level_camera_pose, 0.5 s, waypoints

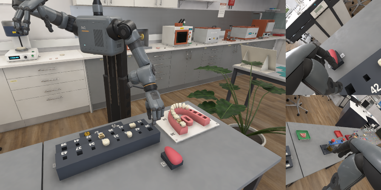R -437 59 728, 0 100 0, -42 0 -91, 96, tips 17 -13 122, 29 106 123, 6 107 125, -18 107 121. L 48 440 632, 0 100 0, -43 0 90, 20, tips 17 -21 123, 26 -71 125, 6 -44 74, -13 -40 66. Base. Camera 571, 0 44 90, 100 -1 0
R391515432500600500458500409096t500500500i500500500m500500500r500500500 L512610408500600500457500590020t500500500i500500500m500500500r500500500 B500500500

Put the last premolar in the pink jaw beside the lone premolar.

L487613400501600501431500572020m500500499
